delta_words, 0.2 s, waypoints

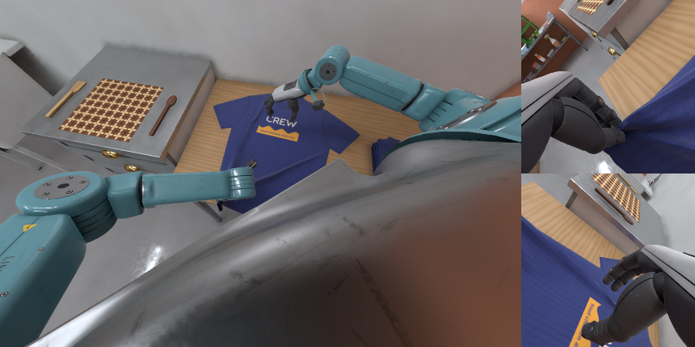R 72 464 444, 0 100 0, -93 0 37, 60, tips 15 9 124, 21 84 126, 4 84 125. L -144 568 192, 0 100 -1, 96 0 -27, 0, tips 16 -35 125, 22 -50 126, 6 -51 125. Base. Head -32 65. Camera 1466, 0 90 43, 100 0 0

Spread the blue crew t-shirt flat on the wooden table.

R near 1 open 1t500500500i500500500m500500500 L right 1 up 1 away 4 cw 1 close 1t504461480i496524487m499512493 B497494515
